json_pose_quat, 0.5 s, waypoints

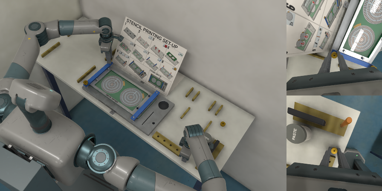R 369 -488 15, 0 0 -100, -100 2 0, 26. L 697 146 82, 0 1 -100, -94 -33 0, 26. Base. Camera -203 -545 1339, 50 26 -83, 46 -89 0
{"right": {"position": [0.369, -0.488, 0.015], "rotation": [0.000, -0.702, 0.712, 0.001], "gripper": 0.026}, "left": {"position": [0.697, 0.146, 0.082], "rotation": [0.003, -0.815, 0.579, 0.001], "gripper": 0.026}, "base": [0.000, 0.000, 0.000]}

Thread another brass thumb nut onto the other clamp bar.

{"right": {"position": [0.369, -0.488, 0.014], "rotation": [0.001, -0.702, 0.712, 0.001], "gripper": 0.017}, "left": {"position": [0.697, 0.146, 0.071], "rotation": [0.003, -0.815, 0.579, 0.000], "gripper": 0.018}}
